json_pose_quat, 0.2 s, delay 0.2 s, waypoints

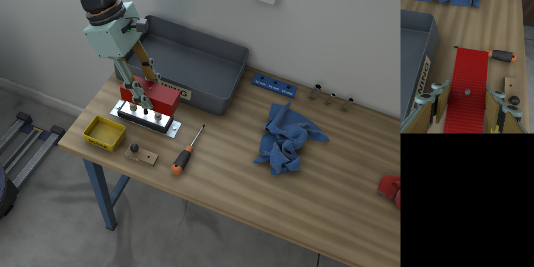R 802 369 133, 44 1 -90, 3 -100 0, 57. Camera 1084 -180 825, -12 57 -81, 92 37 12
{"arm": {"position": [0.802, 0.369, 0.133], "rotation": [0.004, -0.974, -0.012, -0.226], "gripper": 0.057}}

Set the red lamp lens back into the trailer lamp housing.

{"arm": {"position": [0.786, 0.370, 0.083], "rotation": [0.001, -0.976, -0.010, -0.218], "gripper": 0.054}}
